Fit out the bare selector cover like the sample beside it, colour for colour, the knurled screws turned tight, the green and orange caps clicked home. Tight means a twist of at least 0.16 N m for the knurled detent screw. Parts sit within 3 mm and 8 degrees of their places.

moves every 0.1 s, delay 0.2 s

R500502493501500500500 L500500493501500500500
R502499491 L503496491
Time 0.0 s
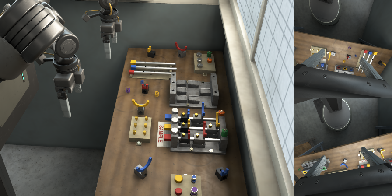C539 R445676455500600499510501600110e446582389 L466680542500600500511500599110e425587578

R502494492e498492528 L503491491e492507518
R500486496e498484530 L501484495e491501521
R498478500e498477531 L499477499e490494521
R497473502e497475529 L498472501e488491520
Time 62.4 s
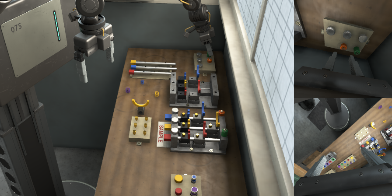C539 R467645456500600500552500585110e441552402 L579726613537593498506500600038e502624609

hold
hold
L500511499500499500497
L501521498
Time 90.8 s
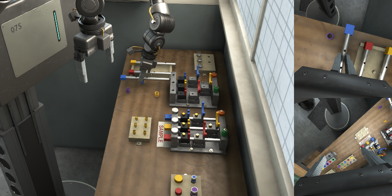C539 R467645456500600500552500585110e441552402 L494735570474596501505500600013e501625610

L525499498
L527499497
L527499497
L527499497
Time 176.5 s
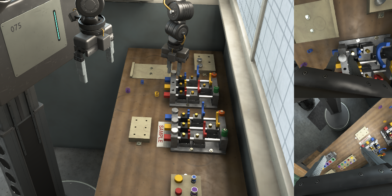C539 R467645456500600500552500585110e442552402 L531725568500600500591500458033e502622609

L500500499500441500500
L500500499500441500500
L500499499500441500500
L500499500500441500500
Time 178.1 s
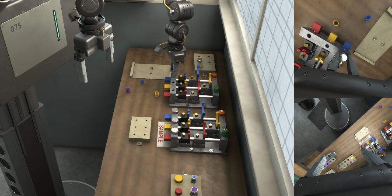C539 R467645456500600500552500585110e442552402 L531725568500600501482499598024e502623609

L500500500500559500500
L500500500500560501500
L500500500500559501500
L500500500500560501500
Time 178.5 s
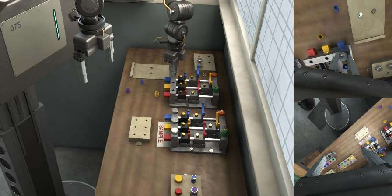C539 R467645456500600500552500585110e442551402 L531725568501600501559499581024e502622609

L500500500500560500500
L500500500500559500500
L500500500500559501500
L501500500500559501500
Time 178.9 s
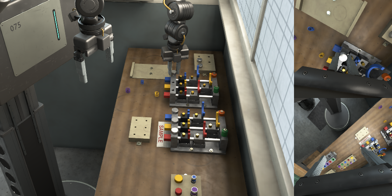C539 R467645456500600500552500585110e442551402 L531725568501600501598499521024e502622609

L501500500500560501500
L501500500500559500500
L501500500500559500500
L501500500500559501500
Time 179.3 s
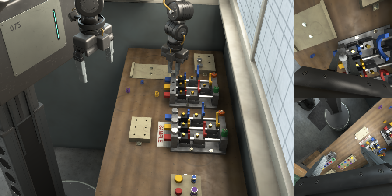C539 R466645456500600500552500585110e442551402 L531725568500600501575500434024e502623609

L501500500500559501500
L501500500500559500500
L501500500500559500500
L501500500500560500500
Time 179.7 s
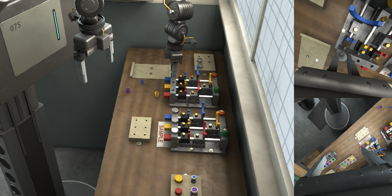C539 R466645456500600500552500585110e442551402 L531725568500600500513500401024e502623609

L501500500500560500500
L501500499500560500500
L501500499500559500500e502500500
L501501499500559500500
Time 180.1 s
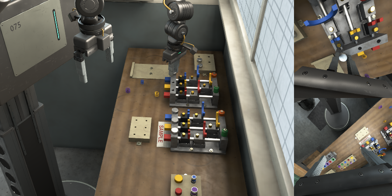C539 R467645456500600500552500585110e442551402 L531725568500600501436501424024e502623609

L501501499500559501500
L501501499500560501500
L500501499500560501500
L500501499500555501500
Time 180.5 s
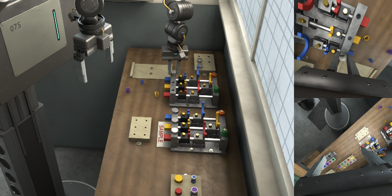C539 R466645456500600500552500585110e442551402 L531725568501600501400501505024e502623609

L500500499500536501500
hold
L500500499500503500500
hold
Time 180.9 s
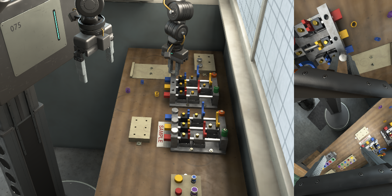C539 R467645456500600500552500585110e442551402 L531725568501600501423500563024e502623609

hold
L500500499500500500510
L500500499500500500508
hold
hold
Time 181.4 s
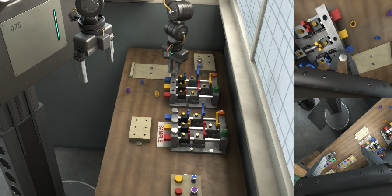C539 R467645456500600500552500585110e442551402 L531725568501600501423500564025e502623609

L500500500500487500500
L499500500500466500500
L499500500500448500500
L499500500500442500500
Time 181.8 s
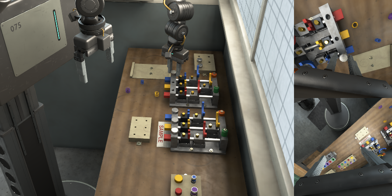C539 R467645456500600500552500585110e442551402 L532725568501600501416500554032e502623609

L500500500500440500500
L500499500500441500500
L500499500500440499500
L500500500500441499500
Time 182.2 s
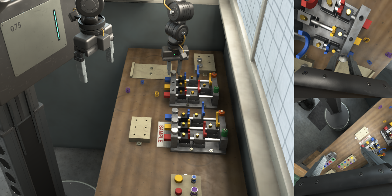C539 R467645456500600500552500585110e442551402 L531725568500600500403500478032e502623609

L500500500500441499500
L500500500500441500500
L499500500500441500500
L499500500500441500500
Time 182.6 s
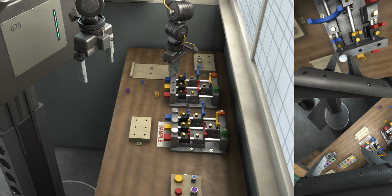C539 R467645456500600500552500585110e442551402 L531725568501600500450501413032e502623609

L500499499500441500500
L500499499500440500500
L500500500501441500500
L500500500501441500500
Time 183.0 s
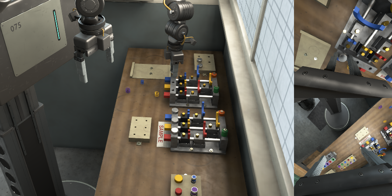C539 R467645456500600500552500585110e442551402 L531725568500600500530500405032e501623609

L500500500500441499500
L500499499500441499500
L499499500500441500500
L499500500500441500500
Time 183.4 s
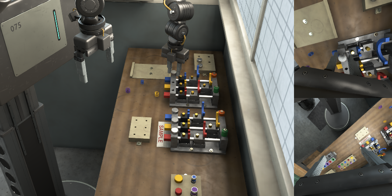C539 R467645456500600500552500585110e442551402 L531725568501600500591500458032e502623609

L500500500500440500500
L500500499500441500500
L500500500500440500500
L500500500500441500500
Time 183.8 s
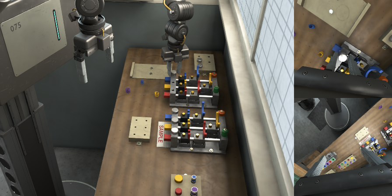C539 R467645456500600500552500585110e442551402 L531725568500600500596499528032e501623609

L500499500500441499500
L499499500500440499500
L499499500500441500500
L500500500500441500500
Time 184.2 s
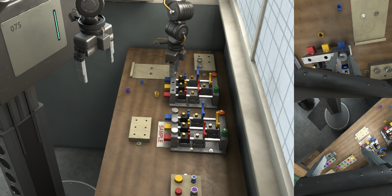C539 R467645456500600500552500585110e442551402 L531725568501600500534499594032e501623609

L500500499500453500467
L500500499500474500500
hold
hold
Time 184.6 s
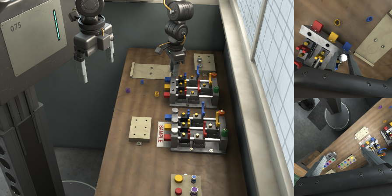C539 R467645456500600500552500585110e442551402 L531725568501600500469500595032e501623609

L500500499500513500500
L500500499500535500500
L500500499500552500500
L499500500500559500500
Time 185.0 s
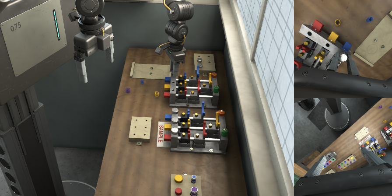C539 R467645456500600500552500585110e442551402 L531725568500600501473500596024e501623609

L499500500500559501500
L500500500500559501500
L500500500500559501500
L500500500500559500500
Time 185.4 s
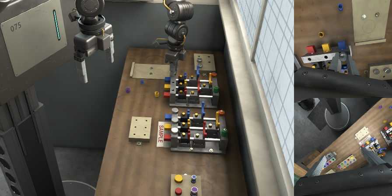C539 R467646456500600500552500585110e442551402 L531725568500600500551499586024e501623609

L500500500500559500500
L500500500500560500500
L500500501500560501500e502498500
L500500501500559501500
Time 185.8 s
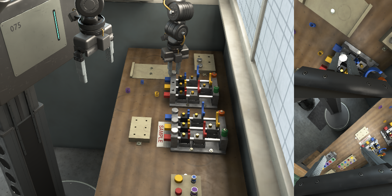C539 R467645456500600500552500585110e442551402 L531725567501600501598499521024e501624609

L501500501500560501500
L501500501500559500500
L501500501500559500500
L501500501500560500500
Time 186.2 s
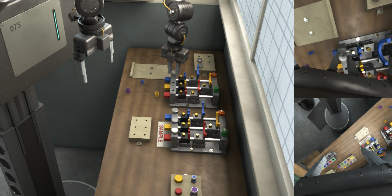C539 R466645456500600500552500585110e442551402 L531725568500600500587500451024e502623609

L501500500500559500500
L501500500500559500500
L501500500500559500500
L501500500500559500500
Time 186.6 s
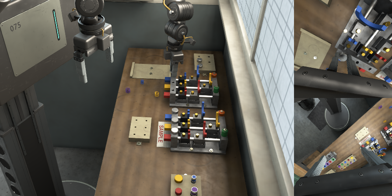C539 R466645456500600500552500585110e442551402 L531725568500600500513500401024e501623609

L501500500500559500500
L501500499500559500500
L501500499500559500500
L501500499500559501500
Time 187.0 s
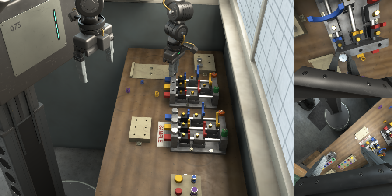C539 R467645456500600500552500585110e442551402 L531725568501600500436501424024e501623609

L501500499500560501500
L501500499500560500500
L501500499500560500500
L500500499500559501500
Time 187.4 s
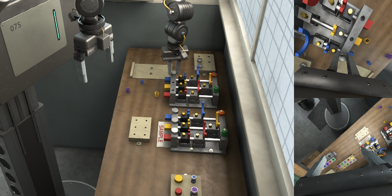C539 R467645456500600500552500585110e442551402 L531725568500600501400501496024e501623609

L500500499500547501500
L500500499500525501500
hold
hold
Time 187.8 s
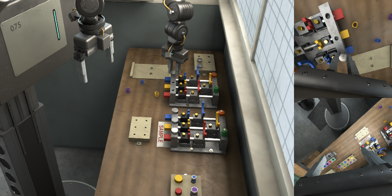C539 R467645456500600500552500585110e442551402 L531725568501600501422500562024e501623609

L500500499500500500500
hold
hold
L500500499500500500510
L500500499500500500508
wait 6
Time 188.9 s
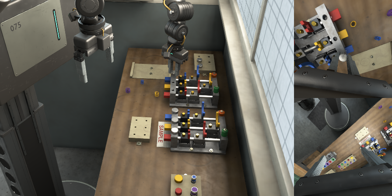C539 R467645456500600500552500585110e442551402 L531725568501600500423500564028e501623609

L500500500500496500500
L499500500500477500500
L499500500500456500500
L499499500500443500500
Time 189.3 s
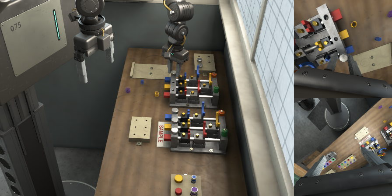C539 R467645456500600500552500585110e442551402 L532725568501600500420500560032e502624609

L500499500500441500500
L500500500500440500500
L500500500501440500500
L500500500501441499500
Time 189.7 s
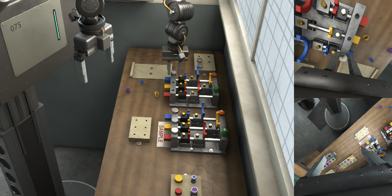C539 R467645456500600500552500585110e442551402 L531725568500600500401500488032e501624609

L500499499500441499500
L500500499500440499500
L499500500500440500500
L499500500500441500500
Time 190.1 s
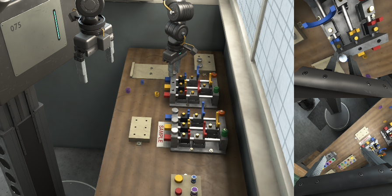C539 R467645456500600500552500585110e442551402 L531725568501600500441501419032e501624609

L500499500500441499500
L500499499500441499500
L500500500500440500500
L500500500500441500500
